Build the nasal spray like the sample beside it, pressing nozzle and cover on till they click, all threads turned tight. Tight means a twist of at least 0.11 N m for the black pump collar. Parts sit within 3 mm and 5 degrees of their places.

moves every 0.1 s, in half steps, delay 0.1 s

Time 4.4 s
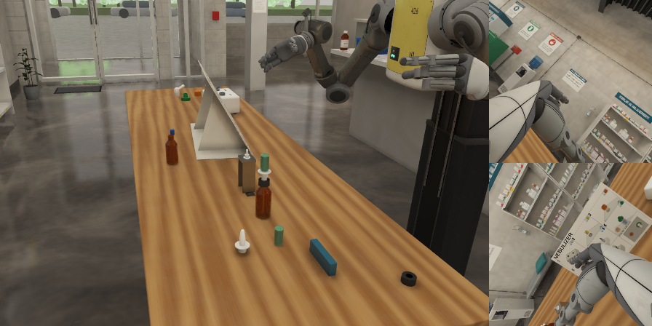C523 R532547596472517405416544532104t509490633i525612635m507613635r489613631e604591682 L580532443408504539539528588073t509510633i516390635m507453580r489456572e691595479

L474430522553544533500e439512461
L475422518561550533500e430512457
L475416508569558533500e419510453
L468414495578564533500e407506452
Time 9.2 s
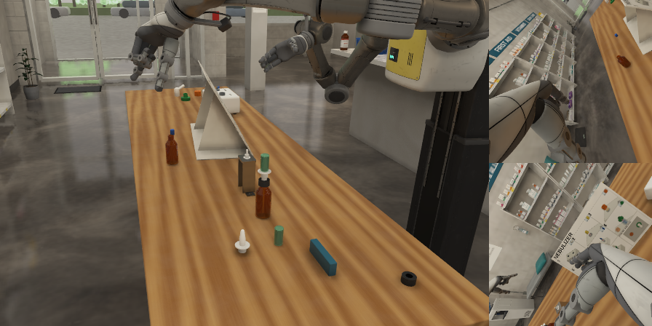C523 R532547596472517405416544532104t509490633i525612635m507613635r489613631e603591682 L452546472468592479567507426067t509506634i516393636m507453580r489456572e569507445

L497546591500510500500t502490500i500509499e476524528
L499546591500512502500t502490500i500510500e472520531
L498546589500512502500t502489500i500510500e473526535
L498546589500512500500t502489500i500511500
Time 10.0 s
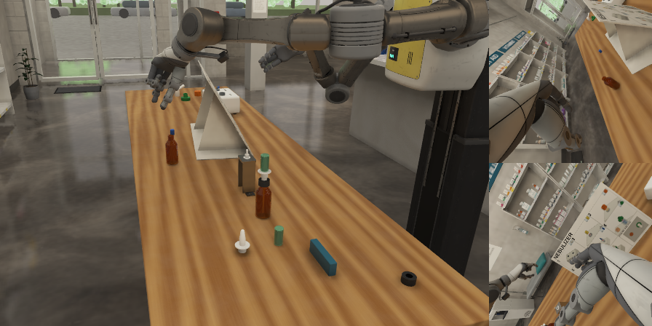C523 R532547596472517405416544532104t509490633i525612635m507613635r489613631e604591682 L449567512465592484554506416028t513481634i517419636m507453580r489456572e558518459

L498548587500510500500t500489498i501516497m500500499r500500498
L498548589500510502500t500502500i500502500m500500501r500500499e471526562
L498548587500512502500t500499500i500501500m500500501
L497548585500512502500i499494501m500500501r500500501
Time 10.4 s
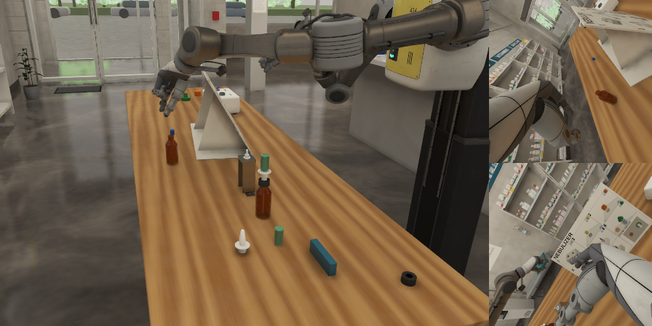C523 R532547596472517405416544532104t509490633i525612635m507613635r489613631e604591682 L448578531464592487547506412015t515473633i517430634m507453580r489456571e552524471

L499552584502512500500
L500550578500512500500
L500540562500508502500
L501530541500504502500
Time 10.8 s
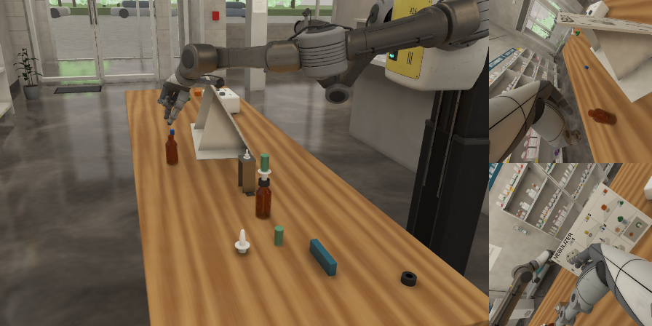C523 R532547596472517405416544532104t509490633i525612635m507613635r489613631e604591682 L447589550463592491538506408021t514476634i516424635m507453581r489456571e548531486

L502516518
L503502503500502502500
hold
hold
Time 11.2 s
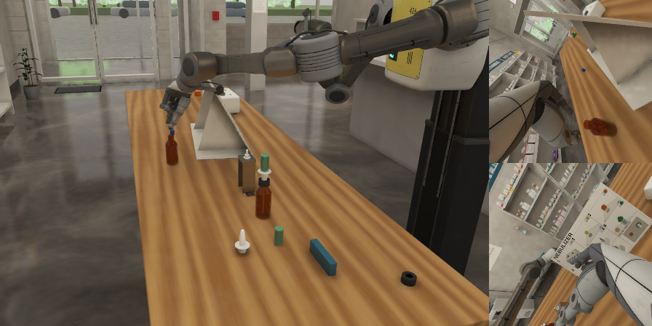C523 R532547596472517405416544532104t509490633i525612635m507613635r489613631e604591682 L446594556462592492536507407021t514476634i516424635m507453581r489456571e548534492

hold
L504498499
L506498499
L505498497
hold
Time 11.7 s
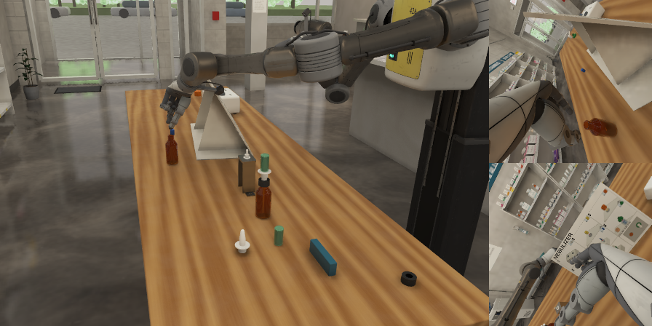C523 R532547596472517405416544532104t509490633i525612635m507613635r489613631e604591682 L447594556462592492536507407021t514476634i516424635m507453581r489456571e548534492

hold
hold
L503516497500498498500
L505534497
L505538497
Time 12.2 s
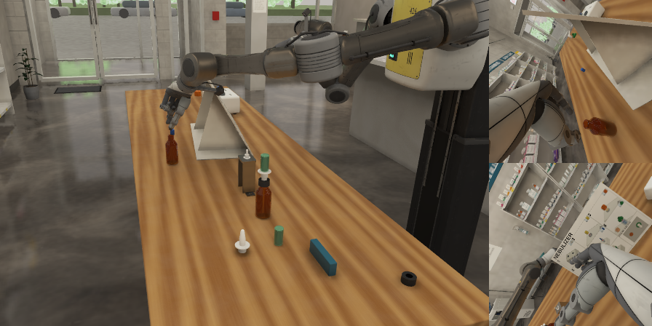C523 R532547596472517405416544532104t509490633i525612635m507613635r489613631e604591682 L447595556462592492536506407021t514476634i516424635m507453581r489456571e548535492

L503534497
L503526497
L504518499
L504508499
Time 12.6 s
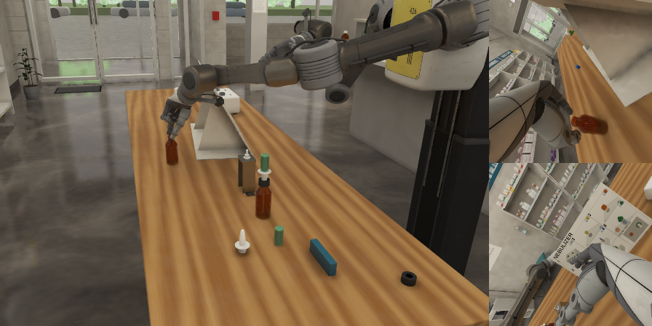C523 R532547596472517405416544532104t509490633i525612635m507613635r489613631e604591682 L447603555463592491537506407021t514476634i516424635m507453581r489456571e549539495

hold
hold
Lt500497500i500503500
Lt501496500i500505500
hold
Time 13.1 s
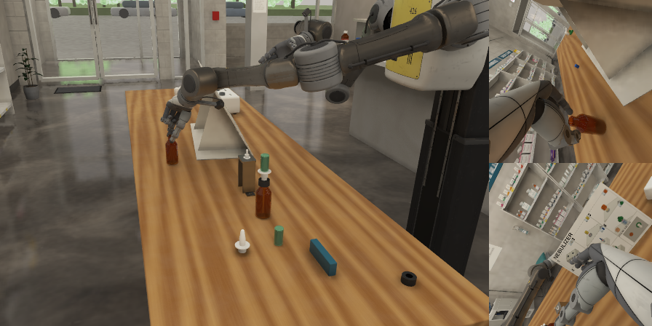C523 R532547596472517405416544532104t509490633i525612635m507613635r489613631e604591682 L447605555463592491537506407019t515474634i516425635m507453581r489456571e549540495

Lt501497500i500505500
Lt500497500i500505500
Li500505500
Lt500497501i500505500
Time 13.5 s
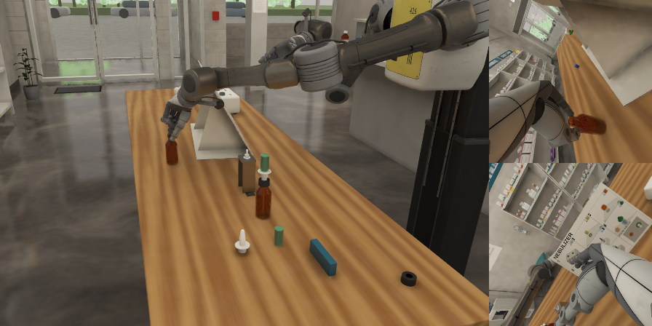C523 R532547596472517405416544532104t509490633i525612635m507613635r489613631e604591682 L447605555463592491537506407012t515470634i517431636m507453581r489456571e549540495

Lt500497500i500505500
Lt501496500i501505500
Lt501495500i500501500
Lt500495499i501505498m500500499
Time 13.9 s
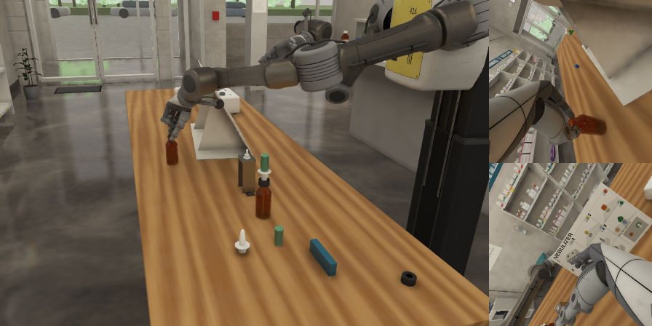C523 R532547596472517405416544532104t509490633i525612635m507613635r489613631e604591682 L447605555463592491537506407008t515468634i517435636m507453581r489456571e549540495

Lt501488497i502513496m500500497r500500497
Lt502482494i504520492m500500496
Lt502481493i504520492r500500497
Lt502480493i503520492m500500497r500500497
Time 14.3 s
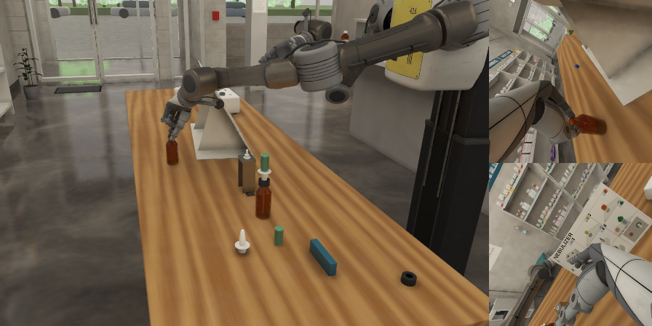C523 R532547596472517405416544532104t509490633i525612635m507613635r489613631e604591682 L447605555463592491537506407005t516466634i518437635m507453577r489456569e549540495

Lt502480493m500500497r500500497
L505488497t502480494m500500497r500500497
L505472497t502480494m500500497r500499497e495480495
L509446494500504500500t502480494m500500497r500499497
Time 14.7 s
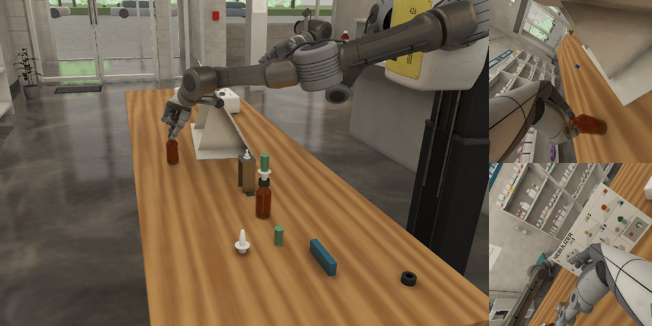C523 R532547596472517405416544532104t509490633i525612635m507613635r489613631e604591682 L447603555463592491537506407005t516466634i517437635m507453574r489456565e549539495

L518420488502506500500t502483495i503516495m500500497r500499497
L528404479502508500500t502481494i503518493m500500497r500499497
L540404470500510500500t502480493i503520492m500500497
L553408465500510500500t502480493m500499497r500499498
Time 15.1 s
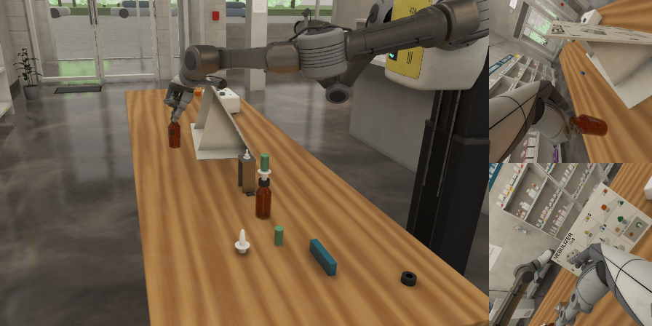C523 R532547596472516405416544532104t509490633i525612635m507613635r489613631e604591682 L451587552462592493532507406005t516466634i518437636m507453570r489455562e549531485

L566418458500510498500t503480493r500499499e527450415
L576432449501510498500t502480493
L584444445501510498500t502480493m500499499
L587456443500510498500t502480493
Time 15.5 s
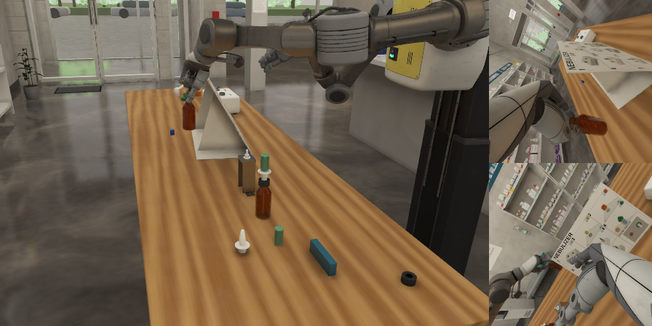C523 R532547596472516405416544532104t509490633i525612635m507613635r489613631e604591682 L465571543461592496525507403005t516466634i517437635m507452568r489454560e555521466

L591466442500510498500t502480494
L595478441501510498500t502480494
L595486441501510498500t502480494
L595494441500510498500t502480493e570482430
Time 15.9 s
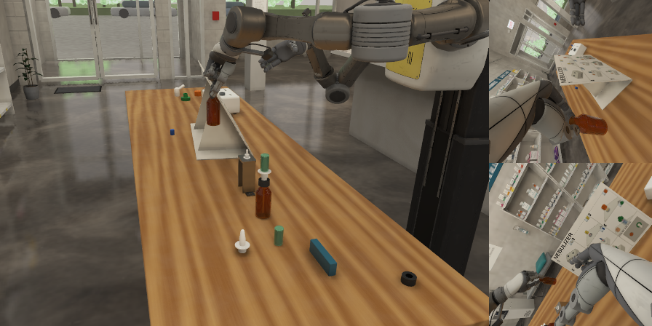C523 R532547596472516405416544532104t509490633i525612635m507613635r489613631e604591682 L484564530461592499518507402006t516466634i517437635m507451567r489454560e567517447

L595500441500512498500t503480493e571478436
L595510441500512498500t503480493
L595520443500510498500
L593526443500510498500
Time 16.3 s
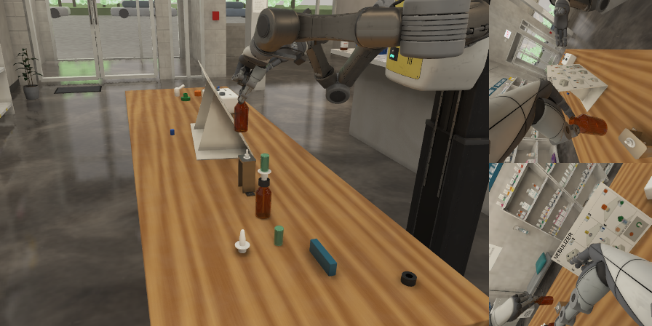C523 R532547596472517405416544532104t509490633i525612635m507613635r489613631e604591682 L505565518461592502510506401006t516466634i517437635m507451567r489454560e584513431

L592534446501510498500
L589542448501510498500
L585552451500510498500
L578564455500510498500
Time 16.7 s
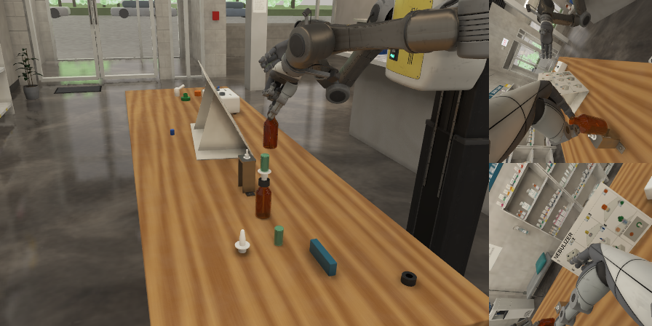C523 R532547596472517405416544532104t509490633i525612635m507613635r489613631e604591682 L522572507461592505504507400006t516466634i517437635m507451567r489454560e603511421

L569574461500510498500
L558582468500510498500t502483495i502517494e535512490
L544590477500508498500t502489497i502511496e516524496
L530582487500508498500t502490498i502510497
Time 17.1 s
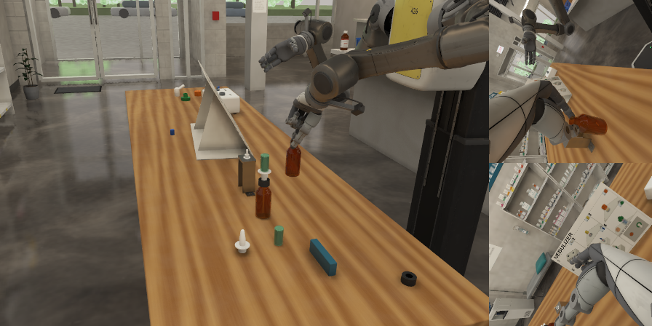C523 R532547596472517405416544532104t509490633i525612635m507613635r489613631e604591682 L538591498462592508496507400006t516466634i517437636m507451567r489454560e615512417

L519560493t502488497i502512496
L512540497498502500500t502485496i502514495
L506526501t502483495i502516494
L502516501t502490497i501510497
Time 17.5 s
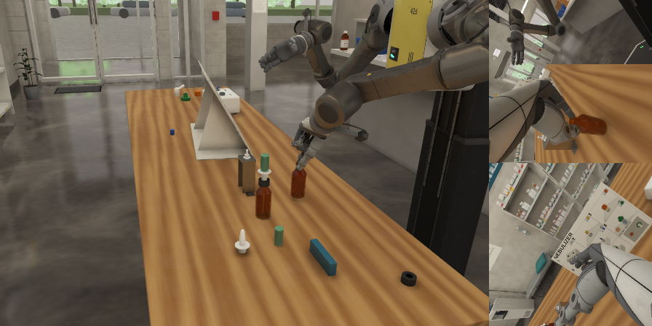C523 R532547596472517405416544532104t509490633i525612635m507613635r489613631e604591682 L541603496463592509493507400006t516466634i517437636m507451567r489454560e616518417

L500504500500500500500i502509497
L502498501
Lt502491498
Li501510497
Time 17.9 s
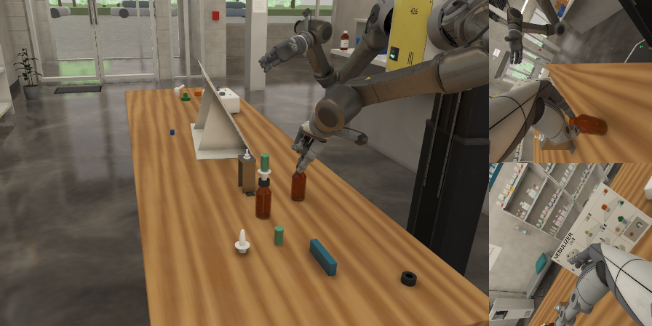C523 R532547596472517405416544532104t509490633i525612635m507613635r489613631e604591682 L541605496463592509493507400007t516466634i518436636m507451567r489454560e616520417

hold
hold
L499498502
hold
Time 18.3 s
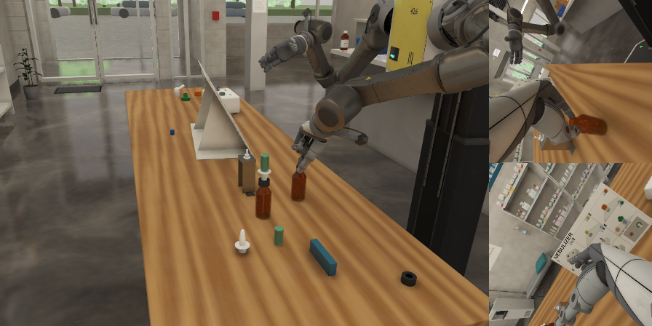C523 R532547596472517405416544532104t509490633i525612635m507613635r489613631e604591682 L541605496463592509493507400007t516467634i517436636m507451567r489454560e616520417

hold
hold
hold
L502496501t502493498i501507498
Lt500498499i500502499
